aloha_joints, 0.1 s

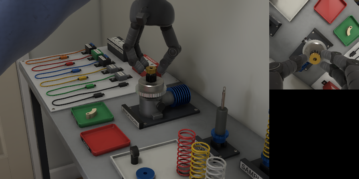R joints 127 -4 -99 98 -73 35 47, 573 280 148, 1 0 -100, -85 53 0, 30, tips 0 -27 177, 15 25 178, -15 26 178. Torso joints 453. Camera 421 -615 529, 11 89 -45, 99 -12 -1
[2.224, -0.077, -1.720, 1.704, -1.266, 0.604, 0.822, 0.20, 0.000, -0.027, 0.177, 0.015, 0.025, 0.178, -0.015, 0.026, 0.178, 0.453]

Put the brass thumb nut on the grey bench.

[2.187, -0.074, -1.680, 1.698, -1.326, 0.575, 1.249, 0.20, 0.000, -0.027, 0.177, 0.015, 0.025, 0.178, -0.015, 0.025, 0.178, 0.453]
